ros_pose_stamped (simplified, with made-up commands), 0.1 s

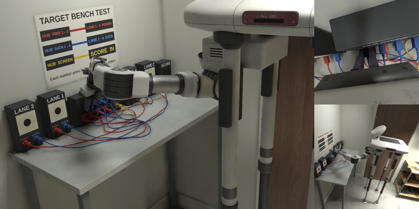R 813 126 937, 46 0 -89, -1 -100 0, 15. Base. Camera -333 999 1450, 61 -71 -35, -77 -63 -7
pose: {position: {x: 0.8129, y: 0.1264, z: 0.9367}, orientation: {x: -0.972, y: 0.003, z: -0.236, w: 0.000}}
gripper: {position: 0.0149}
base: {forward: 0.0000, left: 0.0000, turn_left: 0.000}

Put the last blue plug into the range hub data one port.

pose: {position: {x: 0.8128, y: 0.1265, z: 0.9367}, orientation: {x: -0.972, y: 0.004, z: -0.235, w: -0.001}}
gripper: {position: 0.0249}
